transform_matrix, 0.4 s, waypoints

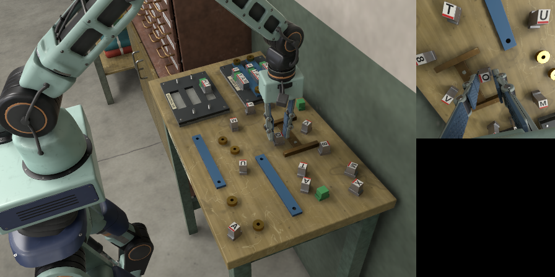R 563 -5 901, -1 0 -100, -98 18 1, 30. Base. Camera 182 -706 1622, 19 71 -68, 94 -34 -9
matrix: -0.176 -0.984 -0.009 0.563 -0.984 0.176 0.004 -0.005 -0.003 0.009 -1.000 0.901; gripper: 0.030
base: 0.000 0.000 0.000

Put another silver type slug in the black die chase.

matrix: -0.176 -0.984 -0.008 0.564 -0.984 0.176 0.004 -0.005 -0.002 0.008 -1.000 0.899; gripper: 0.015
